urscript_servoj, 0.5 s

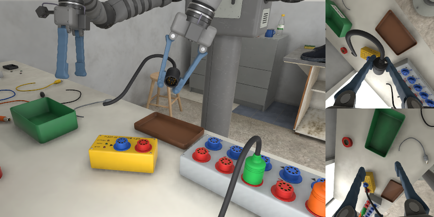R joints 67 26 -50 80 101 -124 -37, 672 -175 179, 23 8 -97, -84 -48 -24, 95. L joints 103 36 -110 106 100 -65 125, 582 89 171, 33 -24 -91, -49 78 -38, 24. Camera 1043 392 364, -74 -52 -43, -58 82 0
servoj([1.1754, 0.4495, -0.8760, 1.3905, 1.7599, -2.1708, -0.6398]) # right
rq_move(59) # right
servoj([1.8045, 0.6337, -1.9195, 1.8571, 1.7459, -1.1421, 2.1850]) # left
rq_move(205) # left

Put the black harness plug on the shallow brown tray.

servoj([1.1759, 0.4486, -0.8764, 1.3893, 1.7599, -2.1706, -0.6399]) # right
servoj([1.8054, 0.5610, -1.9832, 1.9651, 1.5728, -1.2411, 2.1028]) # left
rq_move(254) # left
